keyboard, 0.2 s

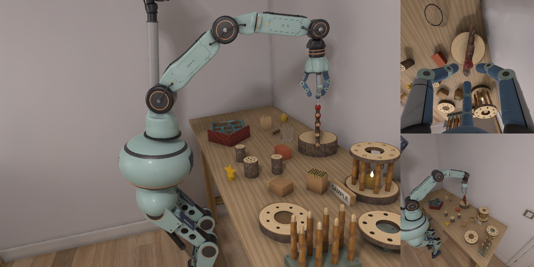R 439 333 1180, 1 100 0, 77 -1 -64, 39, tips 0 -27 147, 24 14 147, -24 13 146. Base. Camera 584, -4 35 93, 99 12 0

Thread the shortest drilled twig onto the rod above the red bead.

> a13 r1 w25 e1
